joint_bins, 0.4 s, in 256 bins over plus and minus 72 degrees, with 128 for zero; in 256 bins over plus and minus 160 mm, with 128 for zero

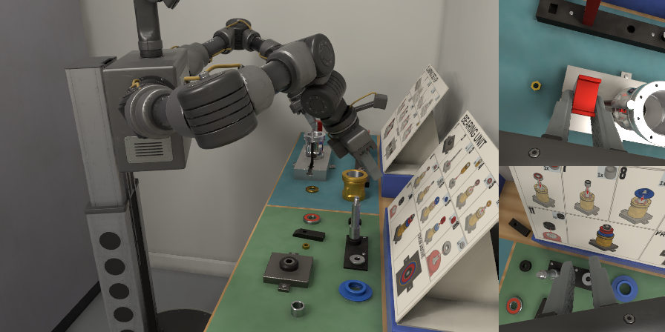R joints 117 65 -99 117 -75 -6 -45, 550 -399 244, 54 8 -84, 14 -99 0, 19. L joints 114 53 -123 117 -49 -14 -49, 569 321 129, 48 -16 -86, -30 -95 0, 22. Torso joints 737. Base. Camera 260 -1233 608, 3 93 -37, 100 -5 -4

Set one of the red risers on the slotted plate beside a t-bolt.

128 128 128 128 128 128 128 43 127 128 128 128 129 126 128 1 128 128 128 128
